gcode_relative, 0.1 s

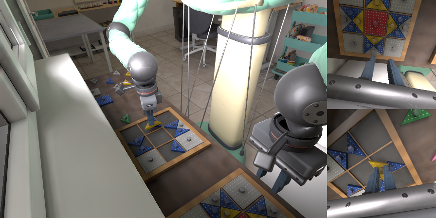R 483 246 57, 0 0 -100, -24 -97 0, 11. L 362 629 131, 0 0 -100, 0 -100 0, 28. Base. Camera 636 751 502, -30 -74 -60, -90 42 -7

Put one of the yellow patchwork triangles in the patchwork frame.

T1 G91 G1 X-0.2 Y0.0 Z-5.5 A0.0 B0.0 C0.0 S0.4
